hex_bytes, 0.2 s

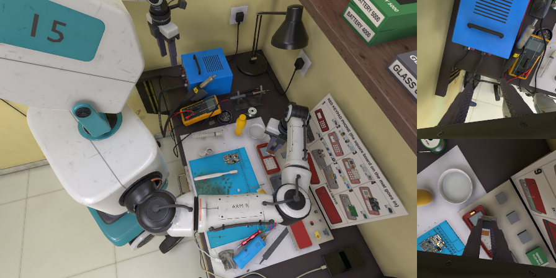R 287 840 382, -2 100 1, 91 2 -42, 17. L -151 648 694, 0 100 0, 66 0 -76, 60. Base. Camera 898, 1 89 45, 100 -2 0

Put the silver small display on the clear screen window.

7EF79D7FF8147FF46CE3680080080080080080087B800800800
